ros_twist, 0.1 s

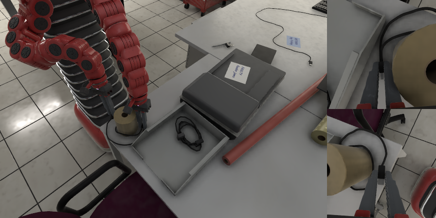R 480 -164 50, 38 -8 -92, -89 -30 -34, 14. L 615 -101 30, 21 -11 -97, -86 -49 -13, 9. Camera 981 -352 730, -42 43 -80, 69 72 2

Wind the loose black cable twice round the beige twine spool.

right_twist: {linear: {x: 0.003, y: 0.028, z: -0.002}, angular: {x: -0.01, y: -0.03, z: -0.04}}
right_gripper: {position: 0.000}
left_twist: {linear: {x: 0.001, y: 0.005, z: -0.001}, angular: {x: 0.00, y: 0.00, z: 0.00}}
left_gripper: {position: 0.000}
